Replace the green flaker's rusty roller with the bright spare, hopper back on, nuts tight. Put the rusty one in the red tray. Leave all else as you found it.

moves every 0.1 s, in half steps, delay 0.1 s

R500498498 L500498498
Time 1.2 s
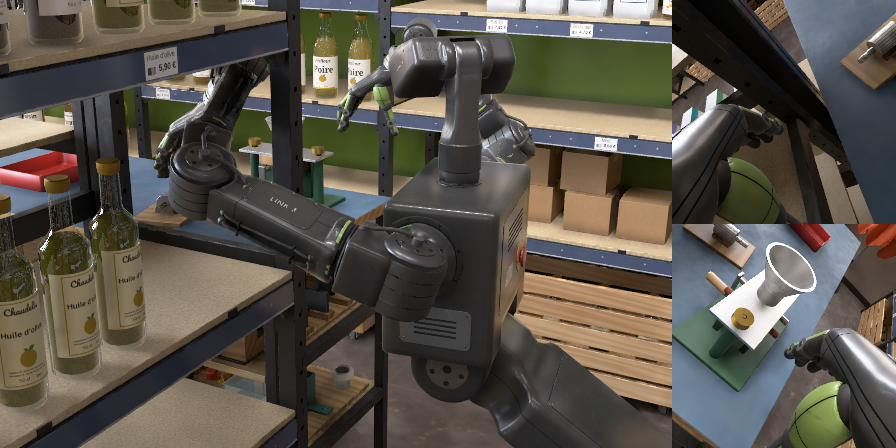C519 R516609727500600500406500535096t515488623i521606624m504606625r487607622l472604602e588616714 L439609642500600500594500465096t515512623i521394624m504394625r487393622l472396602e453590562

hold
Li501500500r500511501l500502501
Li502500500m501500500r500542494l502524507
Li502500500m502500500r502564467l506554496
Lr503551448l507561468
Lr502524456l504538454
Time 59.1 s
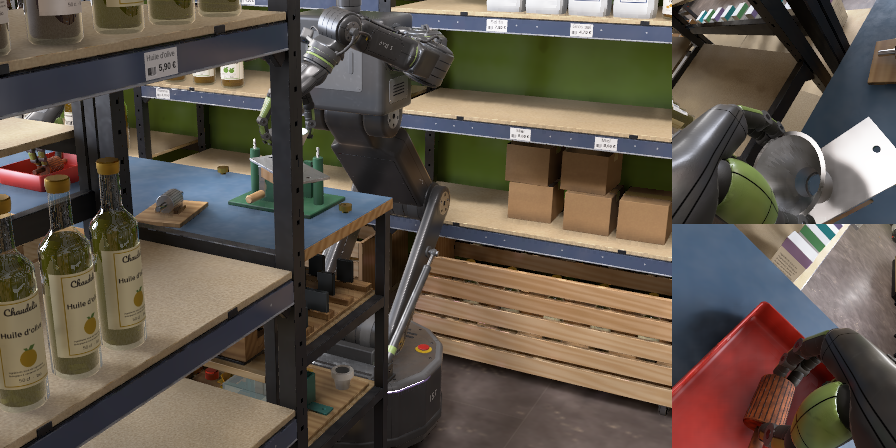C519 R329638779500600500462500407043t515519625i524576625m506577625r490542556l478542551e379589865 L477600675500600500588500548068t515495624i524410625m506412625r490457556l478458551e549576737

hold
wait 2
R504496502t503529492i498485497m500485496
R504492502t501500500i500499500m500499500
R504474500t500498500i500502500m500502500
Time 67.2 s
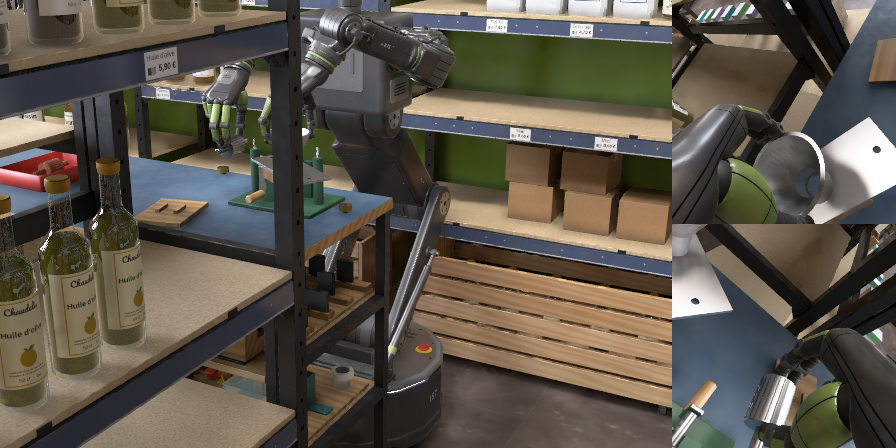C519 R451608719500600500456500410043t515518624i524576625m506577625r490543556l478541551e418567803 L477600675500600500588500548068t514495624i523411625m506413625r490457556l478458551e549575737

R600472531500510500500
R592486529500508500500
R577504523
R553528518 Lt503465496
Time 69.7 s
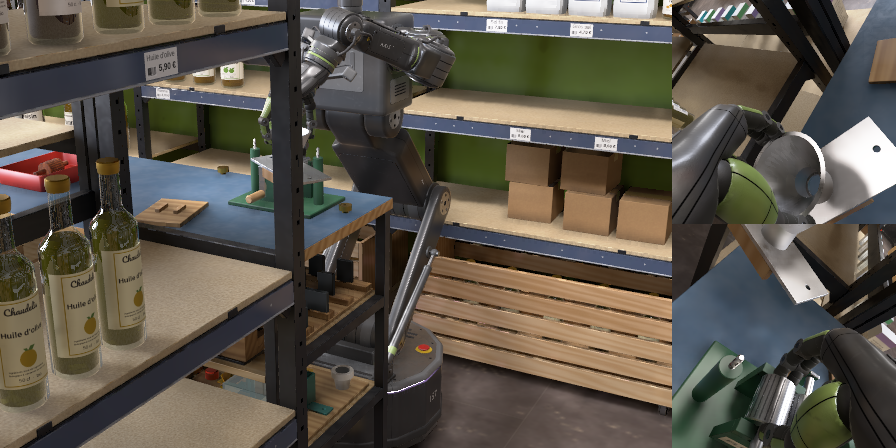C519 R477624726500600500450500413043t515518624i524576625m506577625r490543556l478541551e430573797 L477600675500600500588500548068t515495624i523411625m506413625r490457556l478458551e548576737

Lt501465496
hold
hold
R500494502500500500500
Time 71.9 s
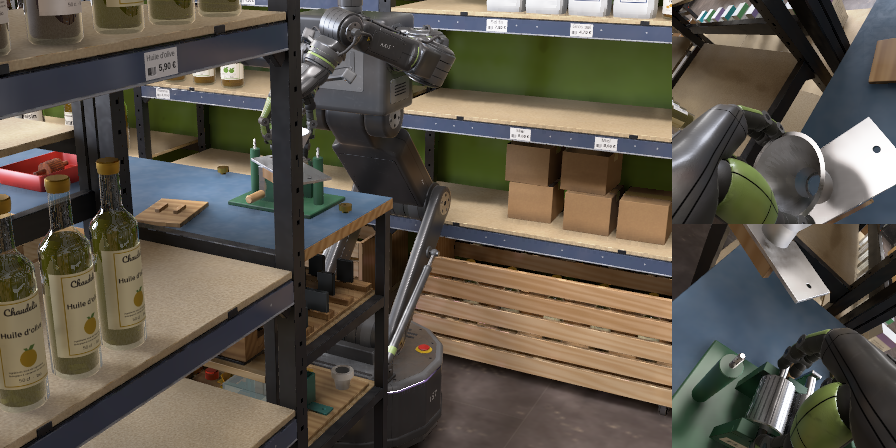C519 R477624726500600500450500413065t515509624i524588625m506591625r490541562l478540557e430573797 L477600675500600500588500548068t515495624i523411625m506413625r490457556l478458551e548576737

R493438514r500500502l501499502 L499480520500494500500
R482434525l501500501 L497470538500484500500
R465448546m500498500r500499501l501500501 L494462556498474500500
R451470567r500499501l500500501e437478536 L493462566498468500500
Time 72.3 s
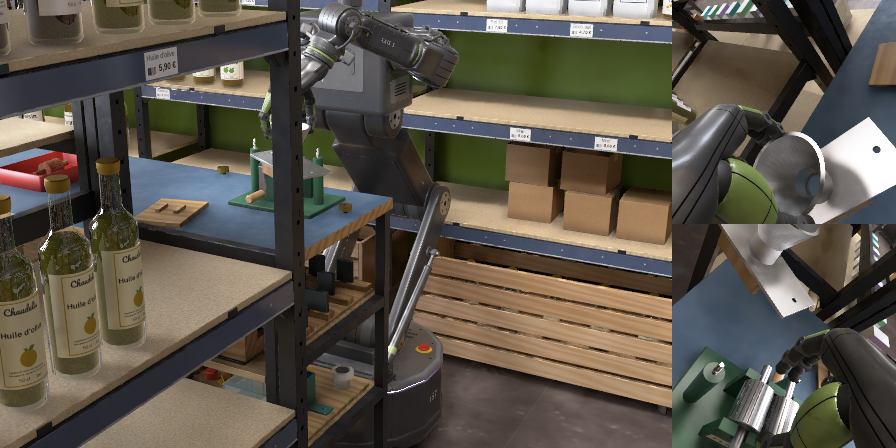C519 R475612729500600499450499413057t515511624i524583625m506583625r490541564l479539559e424567800 L477596680500600500583500555068t515495624i523411625m506413625r490457556l478458551e553575737

R440486580 L491468572500466500500
R434494586r500499501 L491478572502466500500
R432498587500496496500r500500501 L493486572502464500500
R432500589499494492500 L493492576500464498500
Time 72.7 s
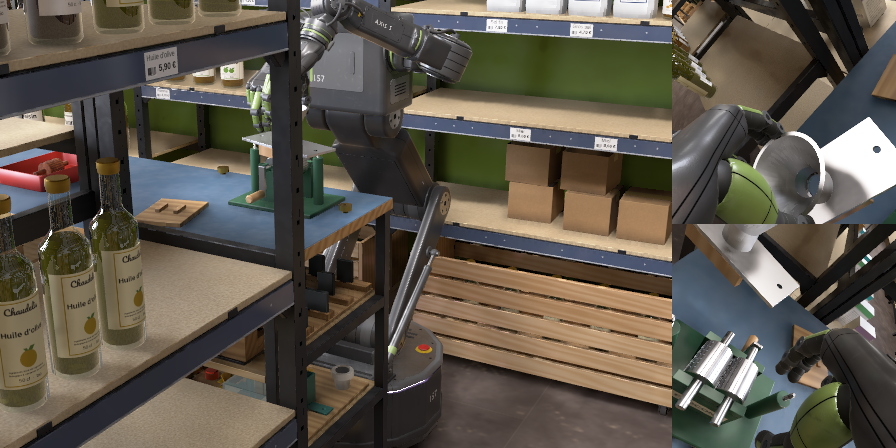C519 R462609746500600499451499413056t515511624i524582625m506582625r490540566l478539560e407566812 L475591695500600500567500574068t515495624i523411625m506413625r490457556l478458551e558573737

R432500589497492490500e411516592 L492494588500470498500
R432500589497492490500e417516602 L489494597500476500500e494486502
R432498589497492490500e424520613 L491496600500486500500e492486501
R432498589497490490500e433524626 L491498596e488490501
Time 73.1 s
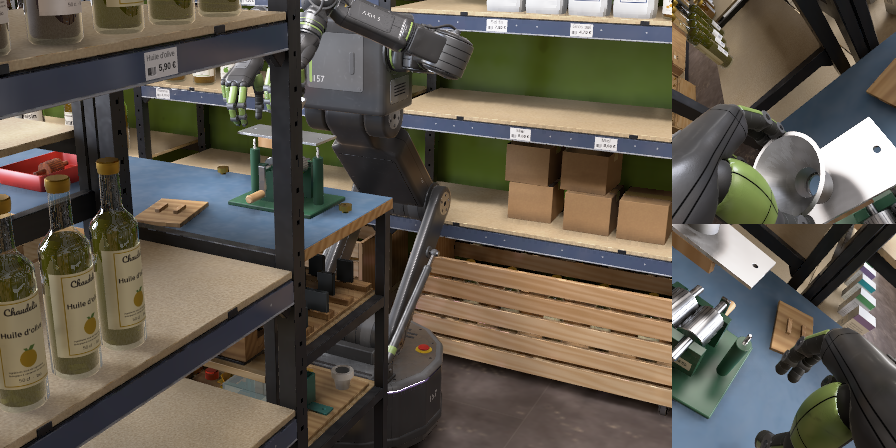C519 R447609764508600496456500410056t515511624i524582625m506582625r490540566l478539560e388570834 L474591713500600499550501586068t515495624i523411625m506413625r490457556l478458551e558570737

R432500589497490490500e444528638 L493508578
R434500586497492490500e458526645 L494516556
R443512574497494490500 L498524532502500500500
R456528561499494492500 L501524512
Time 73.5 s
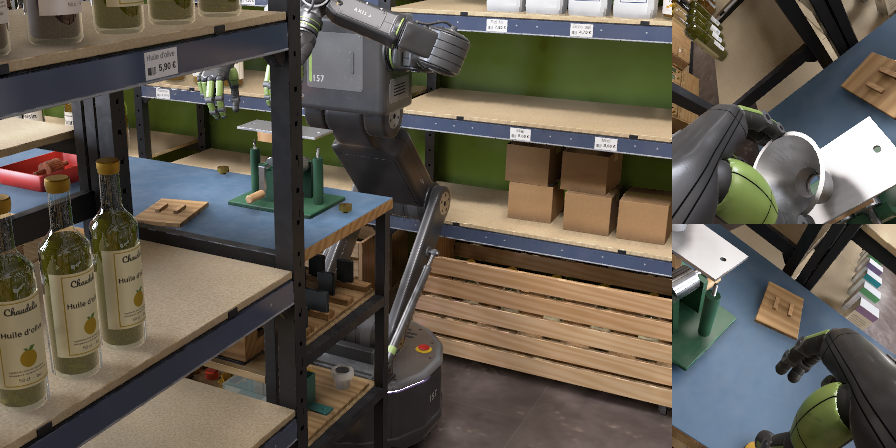C519 R433610783516599493462500408056t515511624i524582625m506582625r490540566l478539560e379576864 L472594728501600499550501587068t515495624i523411625m506413625r490457556l478458551e556571737

R471554538 L502514502
R487578519
R497592508
R502590504
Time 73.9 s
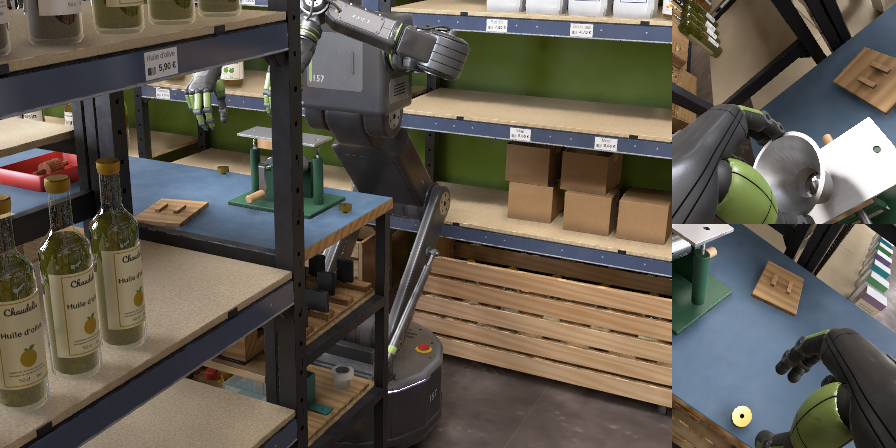C519 R427623790518598493464500407056t515511624i524582625m506582625r490540566l478539560e379584876 L472597729500600500550500587068t515495624i523411625m506413625r490457556l478458551e557573737

R502572502
R502548502
R502522502
hold
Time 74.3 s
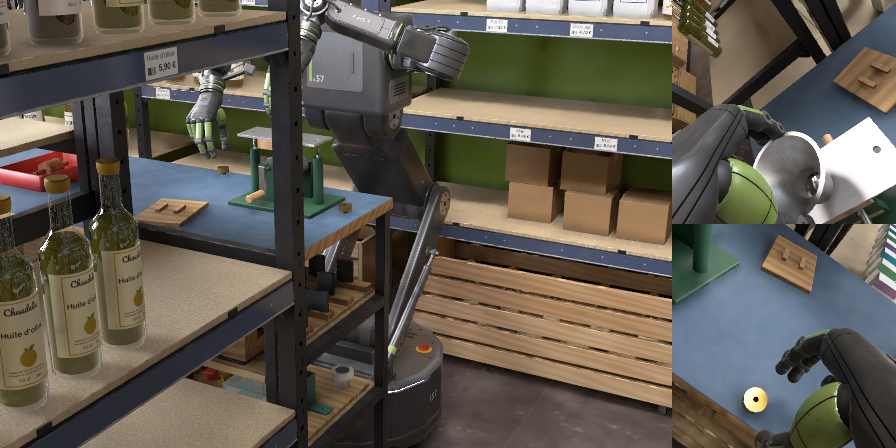C519 R428638790519598494464501407056t515511624i524582625m506582625r490540566l478539560e379588876 L472597729500600500550500587068t515495624i523411625m506413625r490457556l478458551e557573737

R502498500
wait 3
R502496500 L504498500
R504496498 L506498498
hold
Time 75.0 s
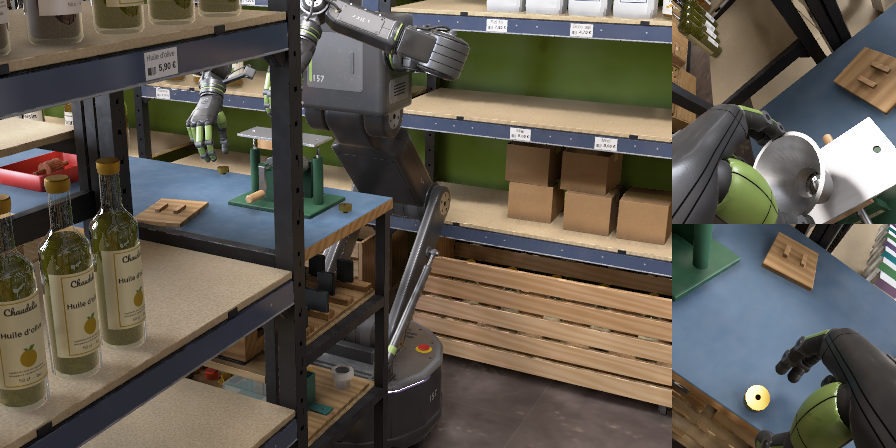C519 R427638790518598493464500407056t515511624i524582625m506582625r490540566l478539560e379589876 L472597729500600500550500587068t515495624i523411625m506413625r490457556l478458551e557573737

R502498500
hold
hold
L502498502
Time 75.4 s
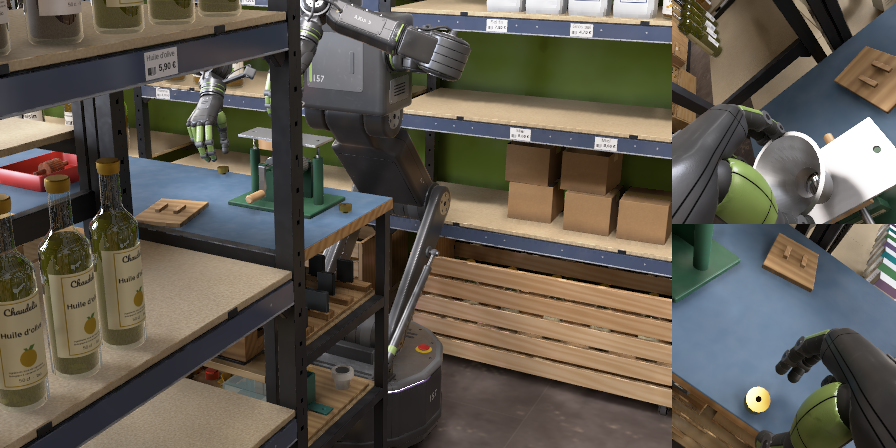C519 R428638789518598493464500407056t515511624i524582625m506582625r490540566l478539560e379589876 L472597728500600500550500587068t515495624i523411625m506413625r490457556l478458551e557573737

L502504502498502500500
L502508502
L502508502
L502506502
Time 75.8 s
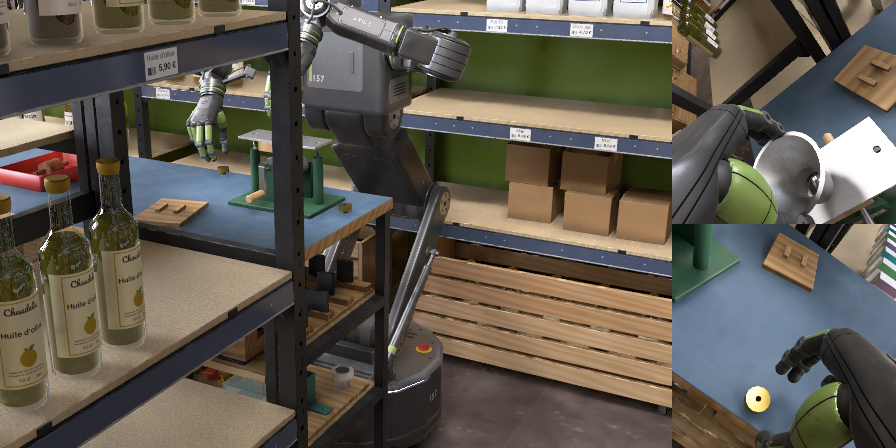C519 R428638790518598493464500407056t515511624i524582625m506582625r490540566l479539560e379589876 L472599728501600499550501586068t515495624i523411625m506413625r490457556l478458551e557574737

L502506502
L502508502
L502508502500500500500
L504508500
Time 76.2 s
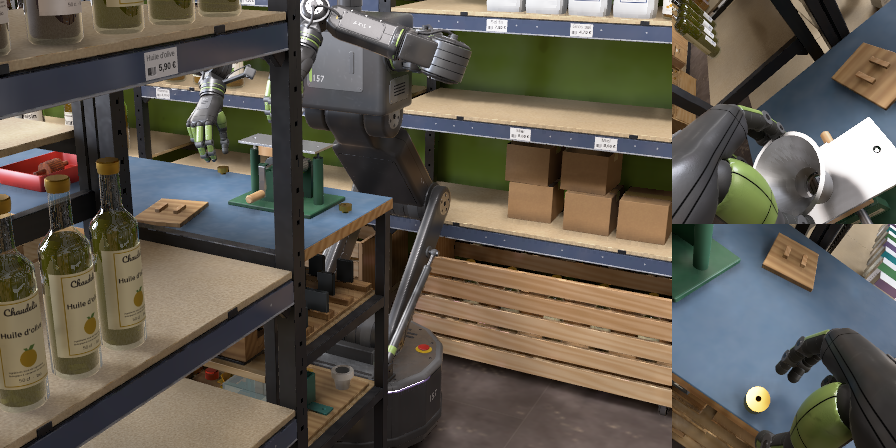C519 R428638790518598493464500407056t515511624i524582625m506582625r490540566l478539560e379589876 L472602729501600499550500586068t515495624i523411625m506413625r490457556l478458551e558575737

L504506500
L502508500
L502508502t503465496
L502508502
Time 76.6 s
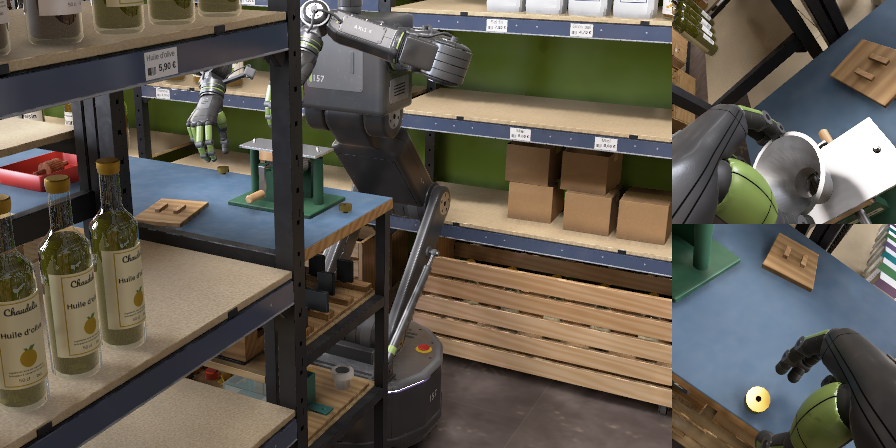C519 R428638790518598493464500407056t515511624i524582625m506582625r490540566l478539560e379589876 L472604728501600499550500586068t515495624i523411625m506413625r490457556l478458551e558576737

L502506502
L502504502
hold
hold
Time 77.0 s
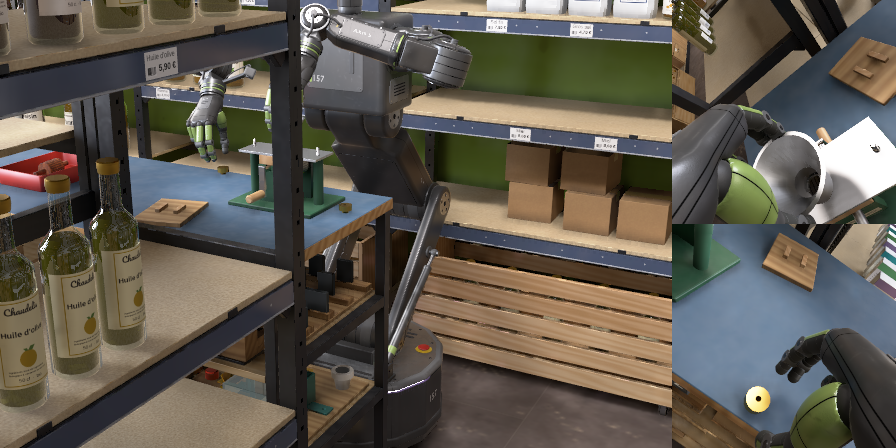C519 R428638790518598493464500407056t515511624i524582625m506582625r490540566l478539560e379589876 L472605729501600499550501586068t515495624i523411625m506413625r490457556l478458551e558577737

L502502500t501477498i499512500m500512498
L502500500t500495500i500503500m500503500
R502498500 Lt500502500i500499500m500498500
Lt500503500i500496500m500496500
Lt500506500i500494500m500493500r500500501l500500501
Lt500513499i500488500m500485500r500503503l501502503
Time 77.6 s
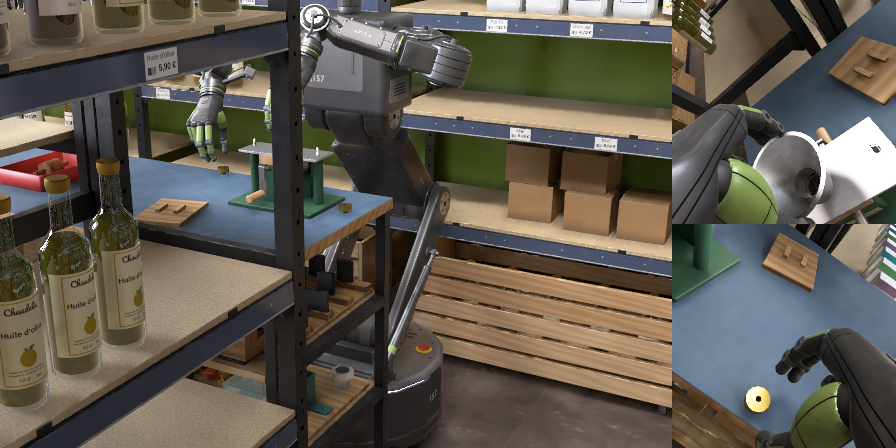C519 R428638789518598493464500407056t515511624i524582625m506582625r490540566l478539560e379589876 L472606729501600499550500586075t515499624i524408625m506410625r490457556l478458551e558577737

Li500491500m500488500r500502506l501503504
Lt500506500i500495500r500501504l500501503
Lt500500501r500500503l500501502
Lr500500502l500500502
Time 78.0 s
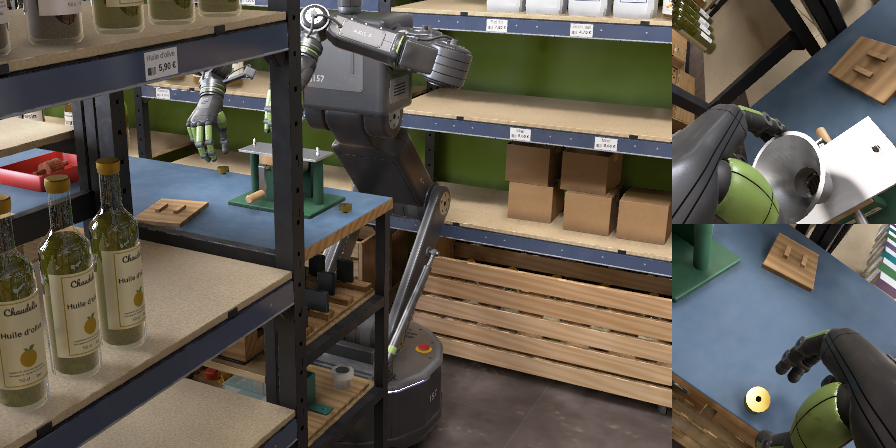C519 R428638789518598493464500407056t515511624i524582625m506582625r490540566l478539560e379589876 L472606729501600499550500586096t515511623i524397625m506397625r490459561l478460555e558577737

L504492500
L504474500r500500502l500500502
L508458497r500500502
L521458489502502502500l500500502
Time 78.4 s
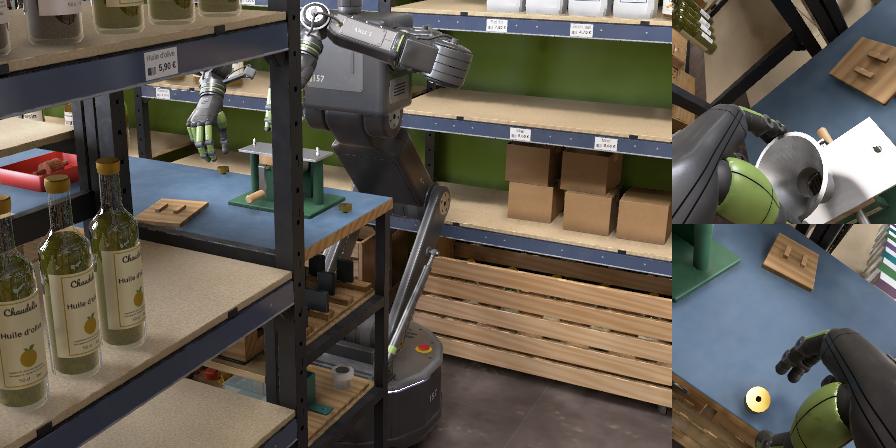C519 R428638789518598493464500407056t515511624i524582625m506582625r490540566l478539560e379589876 L473602728501600499550500586096t515510624i524397625m506397625r490459563l478460557e558575737

L542468479504504504500r500500502e546490505
L565482466505508508500e577502511
Re500496498 L583492456509510513500l501500501
L594500448511512515500
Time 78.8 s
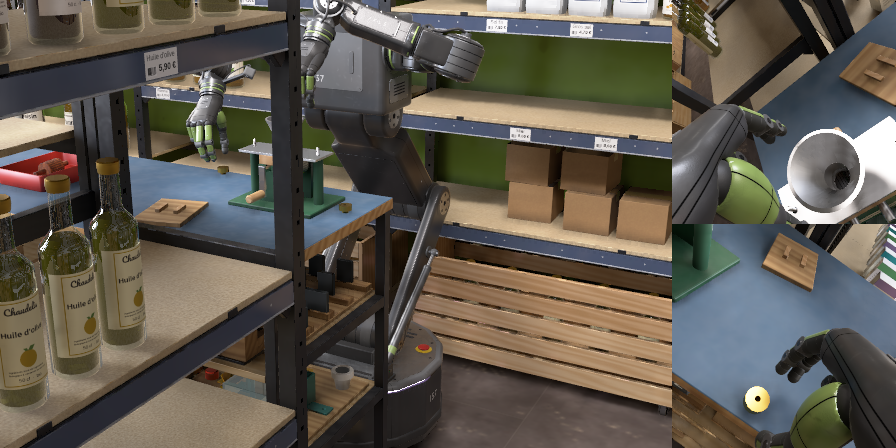C519 R427638790518598493464500407056t515511624i524582625m506582625r490540566l478539560e379589876 L480597724498600501553500585096t515509624i524397625m506397625r490459565l478460559e567575738

L592504448511512517500
L579524457511510515500
L558542468507508511500
L535568480504504504500
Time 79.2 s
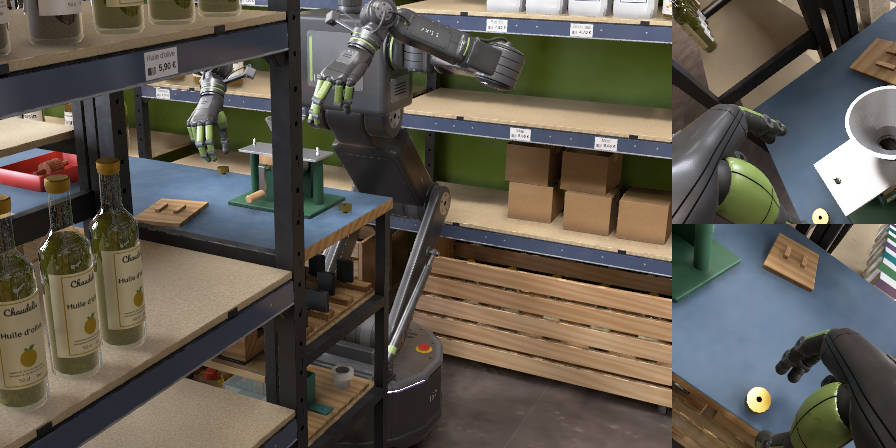C519 R428638789518598493464500407056t515511624i524582625m506582625r490540566l478539560e379588876 L498599714487599510560500580096t515509624i524397625m506397625r490459566l479460559e589580745

L519586491502502502500
L506598500
L500600504
L498596504
